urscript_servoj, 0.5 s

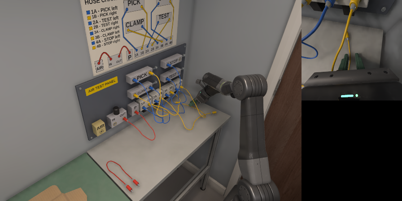R joints 35 40 66 37 56 -69, 622 -319 22, 58 20 -79, 32 -95 -1, 21. Torso joints 219. Base. Camera 33 640 804, 58 -58 -57, -70 -71 0
servoj([0.6059, 0.6968, 1.1435, 0.6416, 0.9739, -1.2083])
rq_move(206)
set_torso([0.219])
set_base([0.000, 0.000, 0.0000])

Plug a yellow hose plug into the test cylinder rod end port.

servoj([0.5989, 0.7082, 1.1456, 0.6479, 0.9502, -1.2096])
rq_move(254)
